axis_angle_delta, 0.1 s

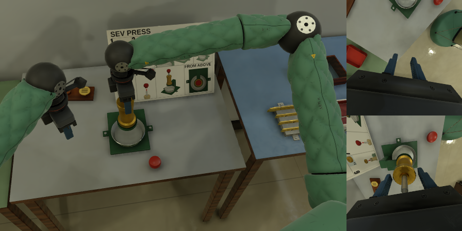R 745 38 222, 0 0 -100, -97 23 0, 70. L 685 250 292, 0 0 -100, -100 -10 0, 36. Camera 139 275 1085, 46 -33 -82, -51 -86 6

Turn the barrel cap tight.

right position: 0.1 0.0 -0.1; rotation: 0.00 0.00 1.00 26.9
left position: 0.0 0.0 0.0
